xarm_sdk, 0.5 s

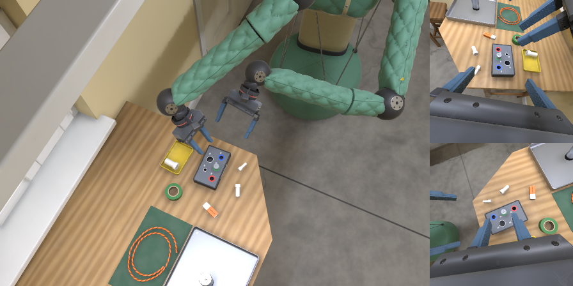R 942 -313 164, 22 53 -82, 95 -31 5, 44. L 838 -244 137, 73 -23 -64, -30 -95 -1, 110. Camera 1464 -39 1496, -37 -17 -91, -29 96 -6
right.set_servo_cartesian([942.5, -313.4, 164.4, 176.5, -35.0, 74.0])
right.set_gripper_position(343)
left.set_servo_cartesian([837.7, -244.4, 137.0, -179.4, -50.2, -17.9])
left.set_gripper_position(850)

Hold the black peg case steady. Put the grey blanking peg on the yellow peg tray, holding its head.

right.set_servo_cartesian([965.0, -284.5, 116.0, 180.4, -35.1, 77.6])
left.set_servo_cartesian([866.3, -276.0, 85.4, -179.5, -49.8, -7.6])
